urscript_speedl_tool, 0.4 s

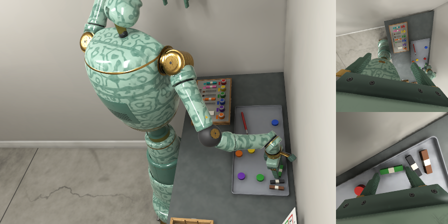R 209 1364 815, 16 99 -7, -41 0 -91, 71. L -138 752 1385, 0 100 0, 84 0 -54, 110. Base. Camera 1390, -17 72 68, 97 23 0

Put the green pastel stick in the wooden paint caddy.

speedl(in_tool([-0.002, 0.000, 0.003, 0.00, 0.00, 0.00]), a=5) # right
rq_move(91) # right
speedl(in_tool([0.000, 0.000, 0.000, 0.00, 0.00, 0.00]), a=5) # left
rq_move(0) # left
set_base([0.000, 0.000, 0.000])
